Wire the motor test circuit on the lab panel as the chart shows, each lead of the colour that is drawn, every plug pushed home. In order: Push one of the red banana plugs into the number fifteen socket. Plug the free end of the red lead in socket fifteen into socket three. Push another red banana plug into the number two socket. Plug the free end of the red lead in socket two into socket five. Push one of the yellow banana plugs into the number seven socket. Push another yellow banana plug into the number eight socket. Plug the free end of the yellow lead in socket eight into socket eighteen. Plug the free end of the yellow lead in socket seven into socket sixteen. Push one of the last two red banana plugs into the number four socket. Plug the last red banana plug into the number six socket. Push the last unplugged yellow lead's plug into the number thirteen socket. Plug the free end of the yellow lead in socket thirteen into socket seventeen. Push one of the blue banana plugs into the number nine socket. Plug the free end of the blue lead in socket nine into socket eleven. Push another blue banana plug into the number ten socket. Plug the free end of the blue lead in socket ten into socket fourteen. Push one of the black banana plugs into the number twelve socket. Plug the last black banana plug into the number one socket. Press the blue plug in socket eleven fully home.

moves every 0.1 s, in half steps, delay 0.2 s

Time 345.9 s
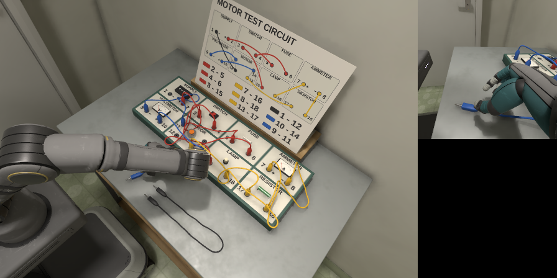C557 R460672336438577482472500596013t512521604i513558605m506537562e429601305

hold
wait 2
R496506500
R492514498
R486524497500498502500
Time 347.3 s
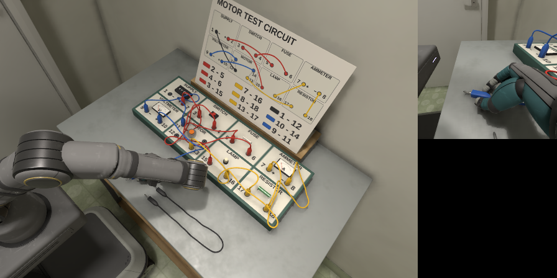C557 R456681334436574479468500595006t514527604i513554605m506537562e433606305

R498500500500500498500t499505500i501496500
R502478500500502496500t499504499i500497499
R506452502502506492500t499510496i501490496m500500498
R517422509505518482500t500515494i502485494m500500497
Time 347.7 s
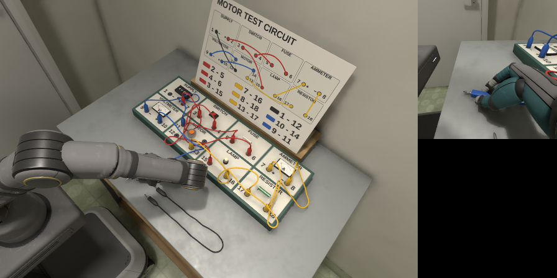C557 R456681334436574479468500595002t514530605i513552606m506537562e433606305

R531404514508532470500t501509496i502491497
R541400520510544459500t501507497i501494498m500500497
R547404523509550452500
R549410525507552450500t501507498m500500497
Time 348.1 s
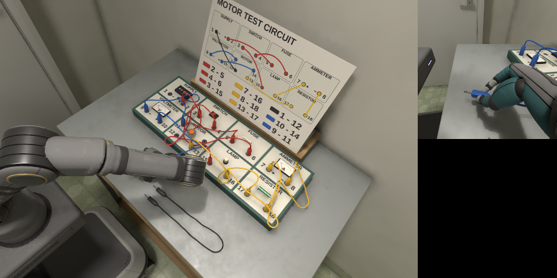C557 R458673335440579484475500597000t513531604i513550605m506537560e428600304

R551416525503552450500
R550424527501552450500
R548434527497552448500m500500498
R548450529493552449500
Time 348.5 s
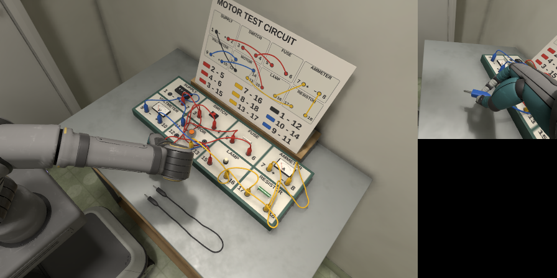C557 R466659339460592501501499600001t514530604i513551605m506537557e415590302

R546468531491552449500t500509497i501492497m500500498
R548482531487552451500t501511497i502490497m500500498
R548492531483552451500t501512496i502488496
R548498531479552453500t501514495i502487496m500501498
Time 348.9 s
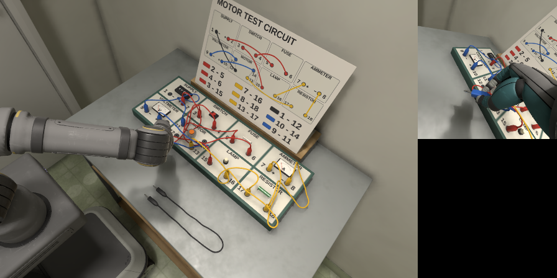C557 R474651343487599506527498596001t514530604i513551605m506537555e402584303

R548500531475552454500t501515494i502485494
R546500531475550456500t502516494i503484494
R544498533474548460500
R542498533474544462500
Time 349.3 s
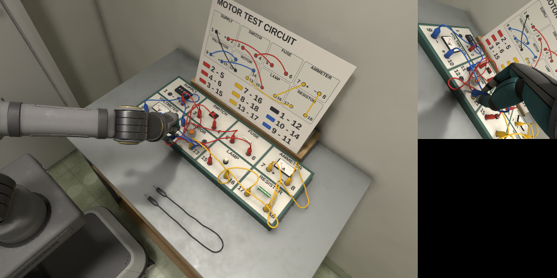C557 R482650347511599496552497586000t514531604i513550605m506538553e393582304

R542500535474542466500
R544500535472542466500
R548500537468544468500
R554500535464548466500
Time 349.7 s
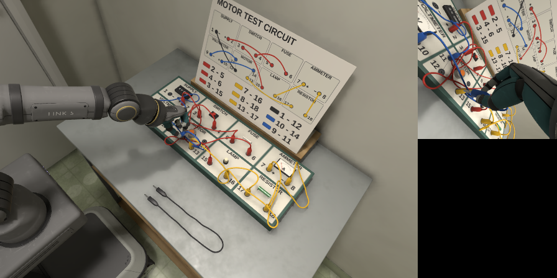C557 R488650351527594478570497571000t514531604i514550605m506538552e393582307

R558498538460552466500
R560506536458554467500
R554530533460550472500
R546558529463544478500
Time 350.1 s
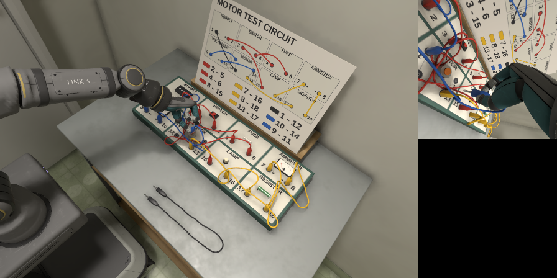C557 R495651356532584456584496553000t514531604i515550605m506538552e401585315

R531578518473530484500
R517580509
R508560502
R502534500t501511496i500490496
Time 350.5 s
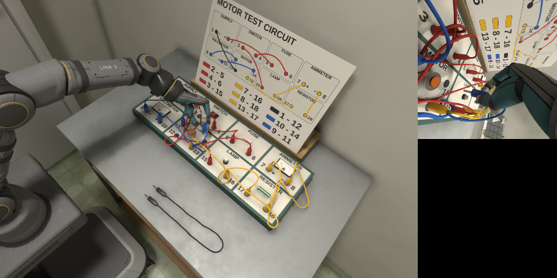C557 R503656360528570434594493533000t514531604i514550605m506538552e412596329

Rt501506498i499494498
Ri500494498
hold
hold
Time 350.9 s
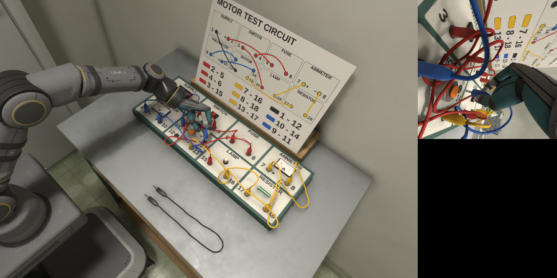C557 R503664360528567431595492530001t515531604i513551605m506538552e414599333

R500502502498500504500
R498506502498500508500
R498508502
R498510502
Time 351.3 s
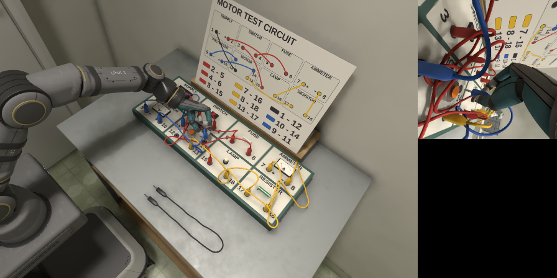C557 R503664360528567431595492531001t515531604i513551605m506538552e414600333

R500512500
R500514500
R502514500
R500514500
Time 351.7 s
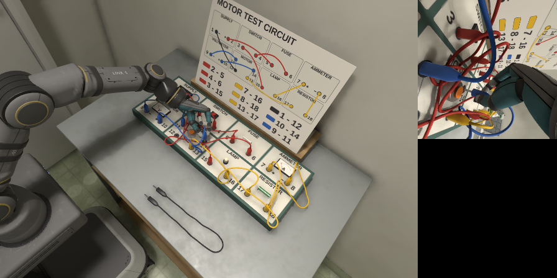C557 R503665361526567430595495531001t515531604i513551605m506538552e415600334

hold
R500508500
Rt500508497i501491497
Rt501510497i502490497
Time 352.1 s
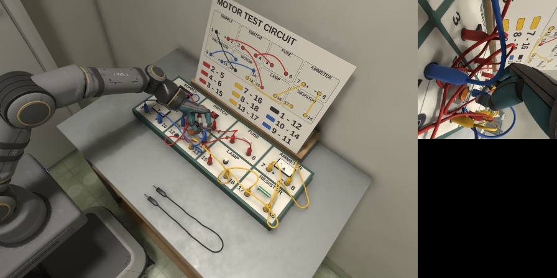C557 R503667361526567430595495531001t515531604i513551605m506538552e416601334

Rt501512496i502488496
Rt501513495i502486495
Rt501518492i503481492m500500501
R502504498t503528485i506472485
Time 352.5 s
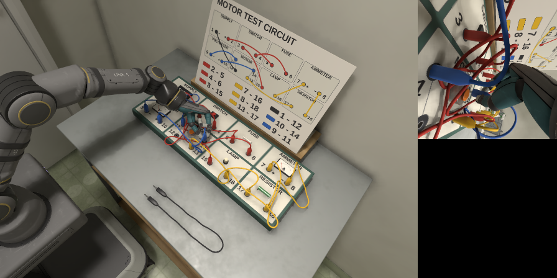C557 R503668361526567430595495531001t514531604i513551605m506538552e416601334

R502506498t504532482i507468481
R502510498t503525487i506473486
R500516500m500500499
R500520500t503528485i506471483
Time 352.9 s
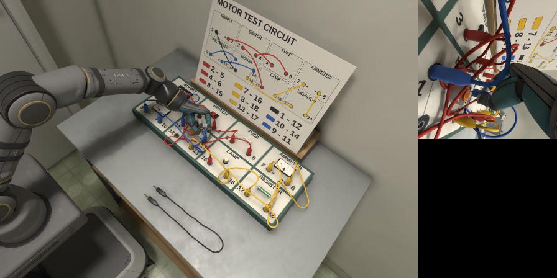C557 R503668361526567430595495531000t514533604i513550605m506538553e416601334

R500524500t504531482i507468480
R502526498
R502526498
hold
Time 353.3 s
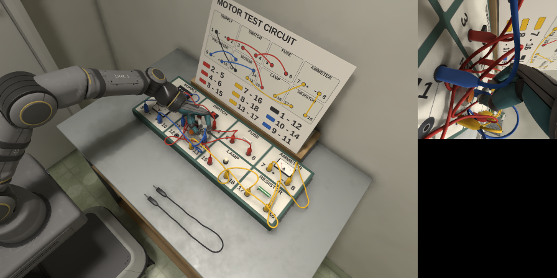C557 R503670361526567430595495531000t513533603i513550605m506538552e416602335

Rt504524488i505474487
R502508498t503508497i502490497
R502498498t502499500i500501500
Rt502498500
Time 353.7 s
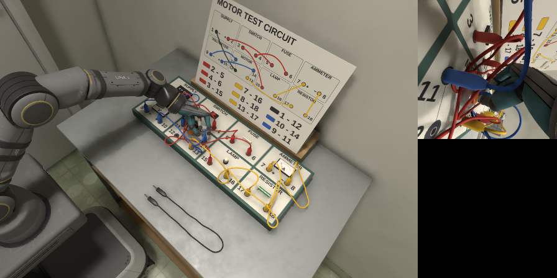C557 R503671361526567430595494530000t511533603i513551605m506538552e416603335

Rt502498500i500501499
Rt501498500i500501500
Rt501493500i500505500m500500501
Rt501491501i500506501m500499505
